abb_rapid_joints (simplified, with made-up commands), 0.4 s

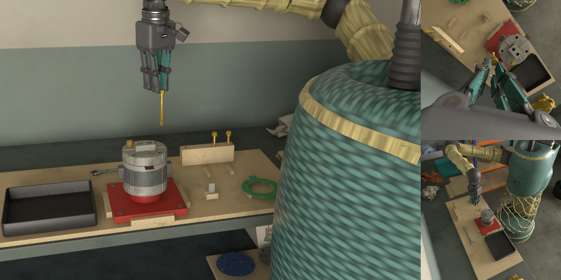R joints 113 37 86 104 110 95 -115, 686 -74 293, 1 0 -100, -4 100 0, 12. Torso joints 551. Base. Camera -247 658 642, 66 -65 -38, -69 -72 3
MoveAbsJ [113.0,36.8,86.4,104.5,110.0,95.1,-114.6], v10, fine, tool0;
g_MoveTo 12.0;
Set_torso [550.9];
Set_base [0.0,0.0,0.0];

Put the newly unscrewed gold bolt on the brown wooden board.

MoveAbsJ [112.2,44.3,85.7,101.4,107.6,97.7,-124.8], v300, fine, tool0;
g_MoveTo 7.2;
Set_torso [553.2];
Set_base [0.1,0.0,0.0];
